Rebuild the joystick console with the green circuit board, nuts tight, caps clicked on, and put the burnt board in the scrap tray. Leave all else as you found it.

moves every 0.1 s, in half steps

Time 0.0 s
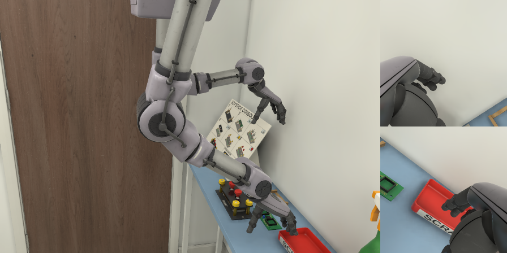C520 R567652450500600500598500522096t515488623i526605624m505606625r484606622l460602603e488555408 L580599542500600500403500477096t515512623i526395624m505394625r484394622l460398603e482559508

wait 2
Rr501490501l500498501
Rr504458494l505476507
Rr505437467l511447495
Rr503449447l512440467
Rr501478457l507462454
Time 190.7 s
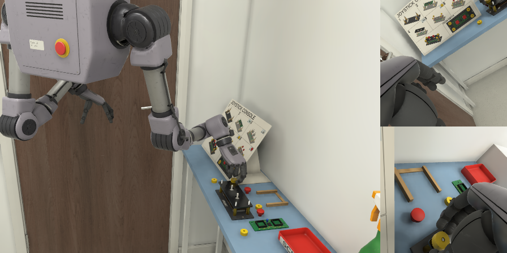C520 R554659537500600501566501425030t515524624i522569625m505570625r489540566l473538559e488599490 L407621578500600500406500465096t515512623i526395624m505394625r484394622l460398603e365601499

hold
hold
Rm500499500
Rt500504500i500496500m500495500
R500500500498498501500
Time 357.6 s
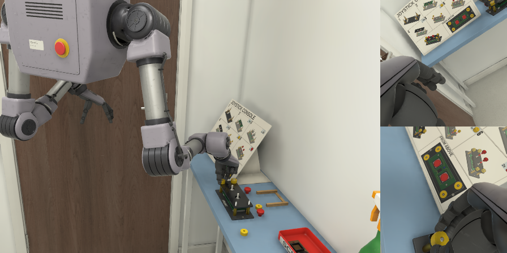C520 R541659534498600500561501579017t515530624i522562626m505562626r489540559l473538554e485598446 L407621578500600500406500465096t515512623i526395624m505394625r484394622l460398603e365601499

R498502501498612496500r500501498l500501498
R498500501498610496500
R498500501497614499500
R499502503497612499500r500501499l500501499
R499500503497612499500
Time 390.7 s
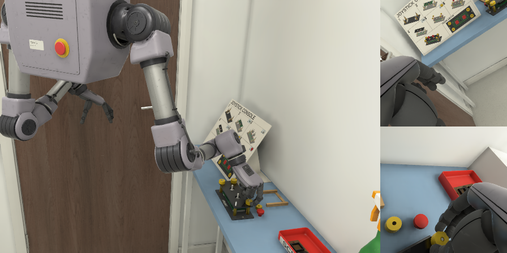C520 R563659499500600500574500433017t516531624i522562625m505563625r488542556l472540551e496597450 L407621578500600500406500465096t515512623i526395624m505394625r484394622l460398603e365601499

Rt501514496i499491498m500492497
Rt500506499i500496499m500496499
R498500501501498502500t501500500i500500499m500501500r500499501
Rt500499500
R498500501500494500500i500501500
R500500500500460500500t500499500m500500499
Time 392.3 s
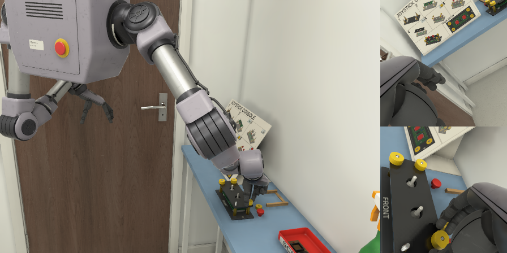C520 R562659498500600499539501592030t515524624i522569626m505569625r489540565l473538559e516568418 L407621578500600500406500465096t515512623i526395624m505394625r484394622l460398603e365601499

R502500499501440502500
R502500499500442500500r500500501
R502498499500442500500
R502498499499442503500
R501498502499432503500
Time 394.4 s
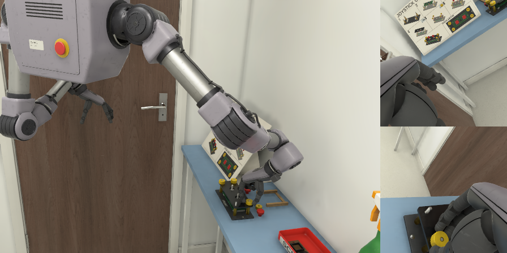C520 R562659498500600500416500554020t515529624i522564626m505563626r489540566l473538559e532572442 L407621578500600500406500465096t515512623i526395624m505394625r484394622l460398603e365601499

R500500500500514500500t500505498i500495498m500497498
R499500498500546500500t501511497i499491498m500494497r500500497l500500497
R499500498500570500500t501513496i499491497m500492497
R500500500500580500500t502515495i499491497m500492497r500500497
R500500500502582499500t503516495i499490497m500491497r500500497l500500498
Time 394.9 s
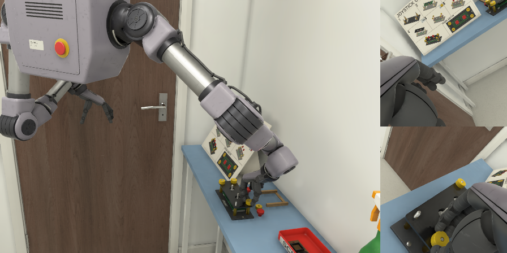C520 R562659498500600499454501589017t514530624i522562625m505563625r489540563l473538556e533564432 L407621578500600500406500465096t515512623i526395624m505394625r484394622l460398603e365601499

R501500497501580497500t503518495l500500498
R501500497499576498500r500500497l500500498
R499500498502568499500i499488496m500490496r500500497l500500498
R499500498502562499500l500501498
R500500500502558499500r500501497l500501498
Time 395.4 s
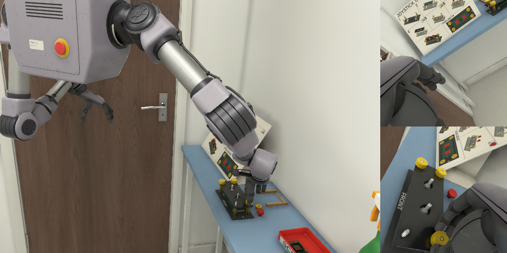C520 R562659498499600499517501598017t515531624i522563626m505563625r489540558l473538553e526561420 L407621578500600500406500465096t515512623i526395624m505394625r484394622l460398603e365601499

R498500501502558499500
R498500501501562497500
R500500500499568498500t503517494r500502499l500501499
R498500501499582498500
R498500501499596498500
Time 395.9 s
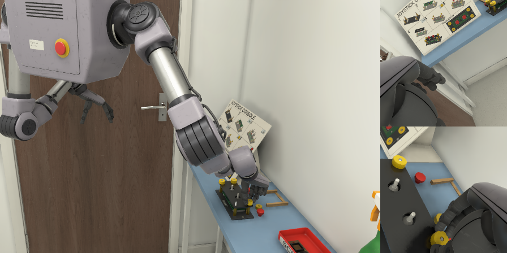C520 R562659499499600500574501567017t515531624i522563626m505563625r488543556l472540552e510573418 L407621578500600500406500465096t515512623i526395624m505394625r484394622l460398603e365601499

R500500500501606497500
R501500502501610497500
R501500502499608498500
R501500502497612499500
R501500502497612499500
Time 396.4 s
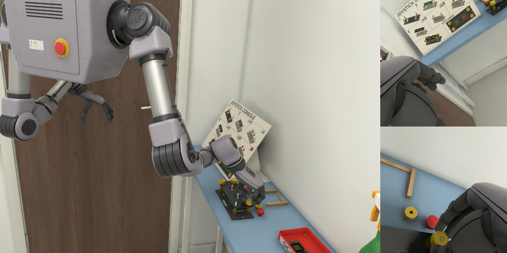C520 R562659499500600501596501471017t516531624i522562625m505562625r488543556l472540552e495591435 L407621578500600500406500465096t515512623i526395624m505394625r484394622l460398603e366601499

R501500502497608499500
R499498503497576499500
R498498501498532501500
R498500501498508501500
hold
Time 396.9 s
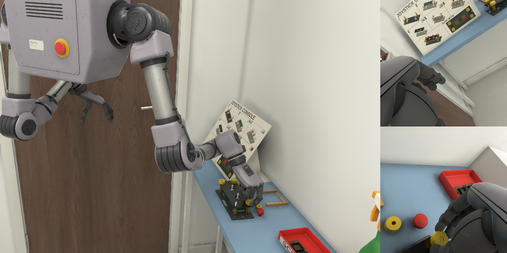C520 R562659499500600500574500433017t516531624i522562625m505562625r488543556l472540552e496597450 L407621577500600500406500465096t515512623i526395624m505394625r484394622l460398603e365601499

Rt501516495i499490497m500492497l500501499
Rt501507498i500496499m500496499
R498498501500498500500t500499500i500500499m500499500l500499500
Ri500501500m500500499l500499501
R500500500500496500500t500499500m500500499
R500500500500464500500t500499500m500501499
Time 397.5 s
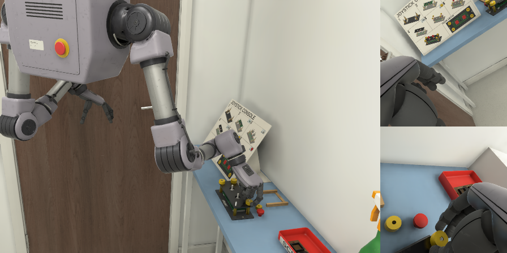C520 R562659499500600500575500434020t516529624i522564626m505564625r488543556l472539552e496597450 L407621578500600500406500465096t515512623i526395624m505394625r484394622l460398603e365601499

R498500501500418500500t500498500i500501500m500502500
R497500499500390500500t500495500i501505500m500505500r500499502l500500501
R497500499503386501500i501506499m500505500r500499505l500499504
R499498498503382501500t500498500m500503500r500499505l500498505
R499498498503382501500i500501500r500499506l500499505
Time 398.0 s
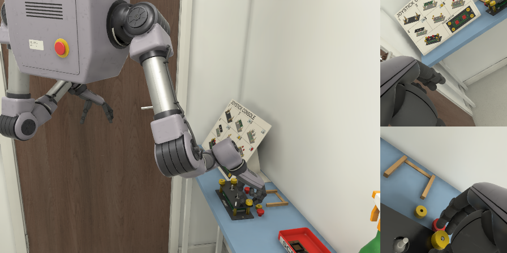C520 R562659499500600499597500523030t516524624i523570625m505569625r488542560l473538555e499585426 L407621578500600500406500465096t515512623i526395624m505394625r484394622l460398603e365601499

R499498498503394501500r500499505l500499504
R499498498503404501500r500499504
R501500497501414502500t499500500
R502500499501428502500
R502498499501436502500
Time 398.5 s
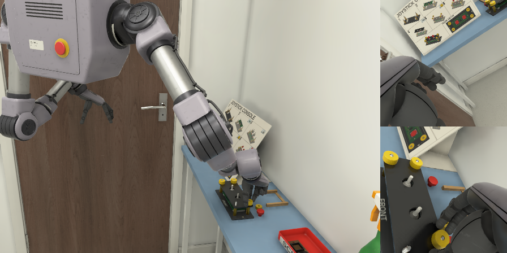C520 R561659498500600499546501589030t515525624i522570626m505569625r489540565l473537559e515568418 L407621578500600500406500465096t515512623i526395624m505394625r484394622l460398603e365601499

R504498498501440502500
R504500498500442500500
R502500499500442500500
R500498500499442503500
R500498500499432503500
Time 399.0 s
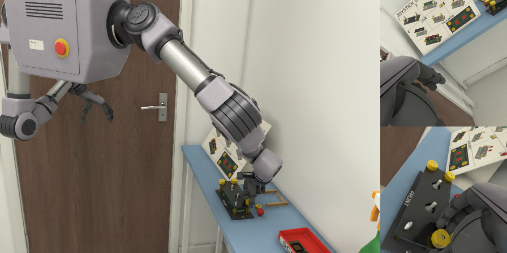C520 R562660498501600500492500600030t515525624i522569626m505569625r489540565l473537559e530559423 L407621578500600500406500465096t515512623i526395624m505394625r484394622l460398603e365601499

R501498502499418503500r500500501
R501496502499406503500
R501498502499396503500
R500498500499400503500
R499498503499444503500
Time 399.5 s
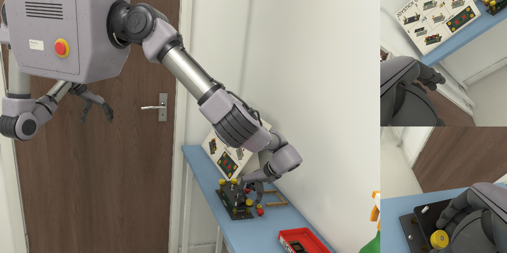C520 R562659498501600501419500559030t515525624i522569626m505569625r489540566l473537559e532570440 L407621578500600500406500465096t515512623i526395624m505394625r484394622l460398603e366601499

hold
R501500497496498502500
hold
hold
Rt500501500i500497500m500498500
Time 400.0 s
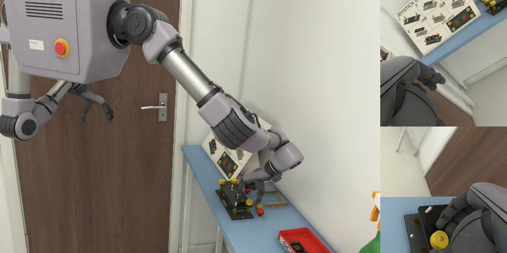C520 R562659498500600500414500552030t515525624i522569626m505569625r489540566l473537559e532572443 L407621578500600500406500465096t515512623i526395624m505394625r484394622l460398603e365601499

Rt500504500i499494500m500495500
R498500501500502500500
R498500501500504500500t500504500i499494500m500495500
Rt500503500i499494500m500495500
R500500500500502500500t500499500i500499499m500495500
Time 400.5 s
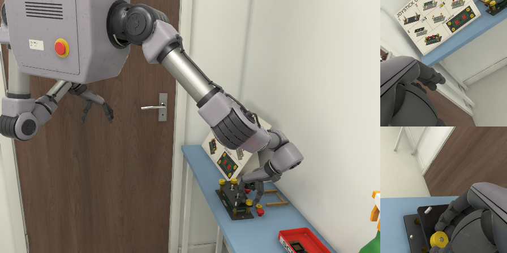C520 R562659498500600500415500553020t515528624i522563626m505564626r489540566l473537559e532572442 L407621578500600500406500465096t515512623i526395624m505394625r484394622l460398603e365601499

R502500499500512500500t501505499i500496499m500498499r500500499
R501502497499542498500t502513496i499493497m500496497r500500497l500501498
R501500497499568498500t502520494i499490497m500493496l500500497
R499500498500580500500i499490496m500492496r500500497
R500500500502580499500i499489497m500491497r500500497l500500498
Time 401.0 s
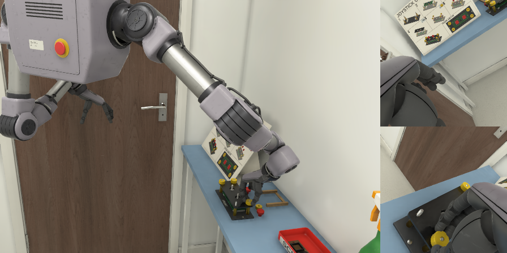C520 R562659498500600499445501584017t514531624i522562625m505563625r489540563l473538556e533564432 L407621578500600500406500465096t515512623i526395624m505394625r484394622l460398603e365601499

R500500500502582499500l500500498
R499500498500578500500r500500497l500500498
R499500498500570500500m500491496l500500498
R500500500502564499500t503517495i499488496r500501497l500501498
R500500500501560497500
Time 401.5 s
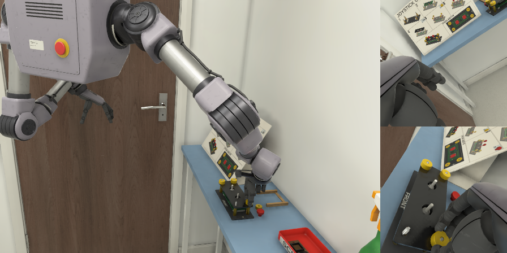C520 R562659498499600499511501599017t514531624i522562626m505563625r488541559l473538553e527561421 L407621578500600500406500465096t515512623i526395624m505394625r484394622l460398603e365601499

R498500501501560497500
R498500501501564497500r500501498l500501498
R500500500501568497500
R498502501501580497500
R498502501500596500500
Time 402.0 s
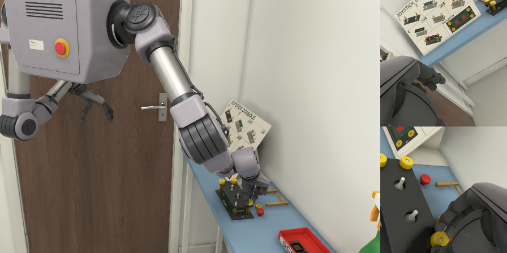C520 R562659499499600500568501574017t514531624i522562626m505563625r488542556l472539551e510573418 L407621578500600500406500465096t515512623i526395624m505394625r484394622l460398603e365601499

R500500500500606500500
R500500500499608498500
R501500502498610496500
R501500502499612498500
R500500500497612499500
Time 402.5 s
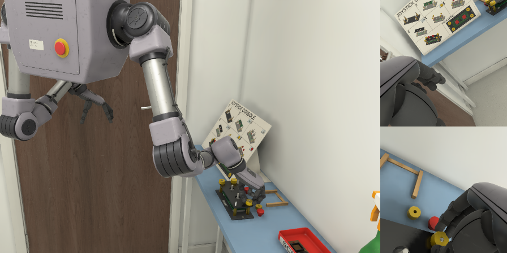C520 R562659499500600501598501482017t514531624i522562626m505563625r488542556l472539551e495591435 L407621578500600500406500465096t515512623i526395624m505394625r484394622l460398603e366601499

R500500500497608499500
R499500503497576499500t504518494m500492497r500501499l500501500
R498500501498532501500
R498500501
hold
